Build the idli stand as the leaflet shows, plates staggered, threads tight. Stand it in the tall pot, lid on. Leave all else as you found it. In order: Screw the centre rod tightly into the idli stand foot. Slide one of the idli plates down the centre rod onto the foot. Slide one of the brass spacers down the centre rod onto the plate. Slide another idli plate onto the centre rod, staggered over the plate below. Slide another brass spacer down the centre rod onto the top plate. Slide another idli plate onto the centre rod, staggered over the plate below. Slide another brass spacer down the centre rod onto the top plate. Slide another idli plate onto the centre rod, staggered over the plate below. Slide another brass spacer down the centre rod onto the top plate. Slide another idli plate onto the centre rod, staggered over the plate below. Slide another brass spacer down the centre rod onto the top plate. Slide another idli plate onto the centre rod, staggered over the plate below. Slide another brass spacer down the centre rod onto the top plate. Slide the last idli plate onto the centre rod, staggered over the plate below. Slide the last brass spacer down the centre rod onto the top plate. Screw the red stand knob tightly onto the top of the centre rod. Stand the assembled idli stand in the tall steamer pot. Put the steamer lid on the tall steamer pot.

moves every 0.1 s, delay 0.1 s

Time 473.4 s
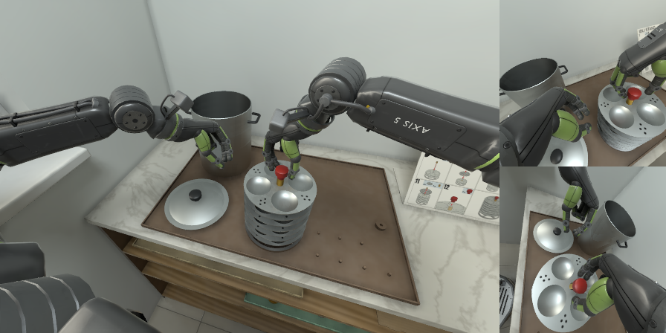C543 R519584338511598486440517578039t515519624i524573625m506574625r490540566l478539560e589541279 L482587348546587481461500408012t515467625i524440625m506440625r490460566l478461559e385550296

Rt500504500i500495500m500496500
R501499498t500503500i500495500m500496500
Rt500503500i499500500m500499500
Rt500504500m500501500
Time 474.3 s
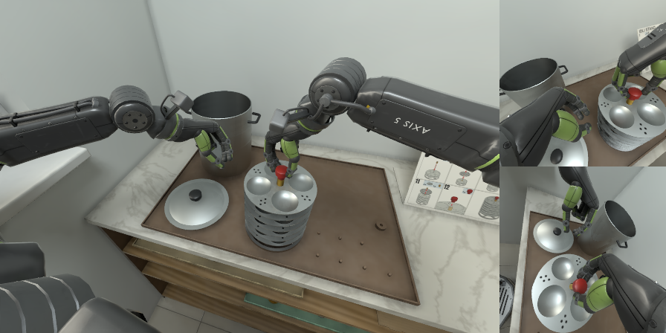C543 R519584338511599486440517578026t515527624i524567625m506568625r491540564l479539557e589541279 L483587348546587481461500408012t515467625i524440625m506440625r490460566l478461559e385550296

R501499498500501500500t501518495m500491497r500500497l500500498
R502499498500512500500r500500497l500500498
R502499499500526500500r500500497l500500498
R503499499500540499500
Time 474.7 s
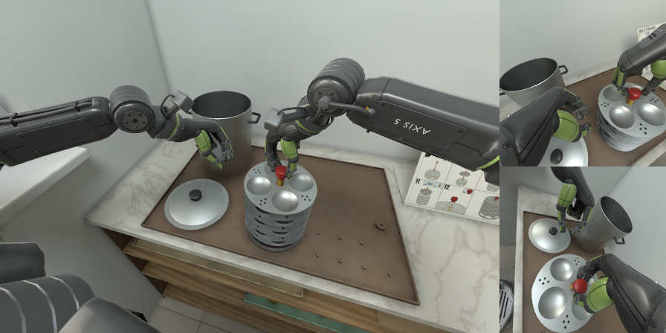C543 R519584338508599485451517585025t514527624i524567625m506568625r491540560l479540555e589540279 L483587348546587481461500408012t515467625i524440625m506440625r490460566l478461559e385550296

R504499498500550499500r499501498l500501498
R505499498500554499500
R505499498500556499500
R505499498500558499500r500501499l500501498
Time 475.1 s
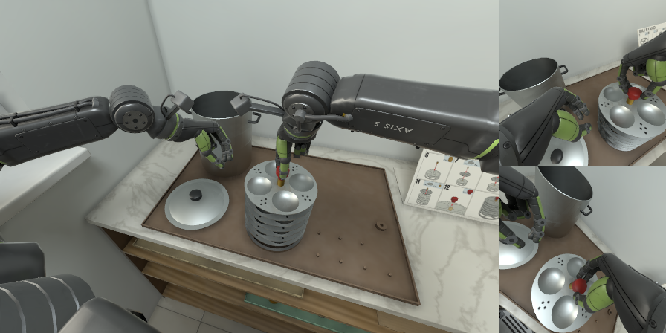C543 R519584338496598483522518596025t515527624i525567625m506568625r490540558l478541553e583533280 L483587348546587481461500408012t515467625i524440625m506440625r490460566l478461559e385550296

R505499497500558499500
R505499496500558499500
R505499496500557499500r500501499
R504499495500550499500
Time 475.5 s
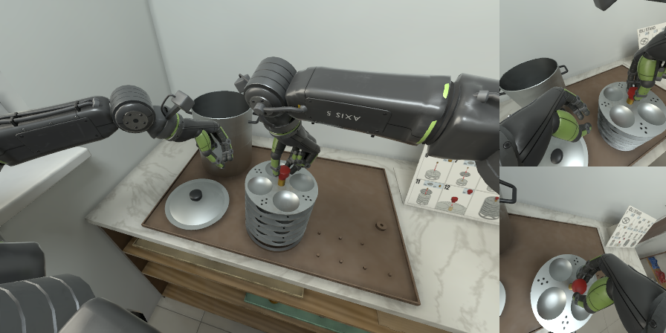C543 R520584338484598493588518545025t515526624i525566625m506567625r490541557l478542551e570529283 L483587348546587481461500408012t515467625i524440625m506440625r490460566l478461559e386550296

R503499495499541499500
R503499496499526499500
hold
R503499497500502500500
